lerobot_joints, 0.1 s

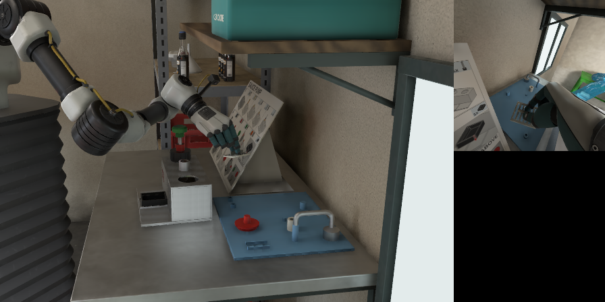R joints -11 48 110 -6 -105 132, 328 -576 151, 31 -35 -88, -47 -86 18, 0, tips 15 41 125, 16 55 126, 6 45 63, -10 43 56, -22 42 51. Torso joints 394. Base. Camera -728 -1208 517, 81 51 -29, 53 -85 0
{"j1.pos": -11.1, "j2.pos": 47.7, "j3.pos": 109.8, "j4.pos": -6.3, "j5.pos": -104.6, "j6.pos": 131.9, "grip.pos": 0, "thumb_x.pos": 14.9, "thumb_y.pos": 40.9, "thumb_z.pos": 124.9, "index_x.pos": 16.4, "index_y.pos": 55.0, "index_z.pos": 125.9, "middle_x.pos": 6.2, "middle_y.pos": 45.2, "middle_z.pos": 62.9, "ring_x.pos": -10.0, "ring_y.pos": 43.2, "ring_z.pos": 55.8, "little_x.pos": -21.7, "little_y.pos": 41.6, "little_z.pos": 51.1, "t1.pos": 393.8, "forward.pos": 0.0, "left.pos": 0.0, "turn_left.pos": 0.0}

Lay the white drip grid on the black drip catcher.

{"j1.pos": -19.3, "j2.pos": 45.7, "j3.pos": 121.1, "j4.pos": -12.2, "j5.pos": -107.8, "j6.pos": 129.6, "grip.pos": 0, "thumb_x.pos": 15.9, "thumb_y.pos": 51.1, "thumb_z.pos": 121.7, "index_x.pos": 18.1, "index_y.pos": 43.9, "index_z.pos": 122.0, "middle_x.pos": 6.2, "middle_y.pos": 45.1, "middle_z.pos": 62.7, "ring_x.pos": -10.2, "ring_y.pos": 43.5, "ring_z.pos": 55.5, "little_x.pos": -21.1, "little_y.pos": 40.8, "little_z.pos": 51.7, "t1.pos": 393.8, "forward.pos": 0.0, "left.pos": 0.0, "turn_left.pos": 0.0}
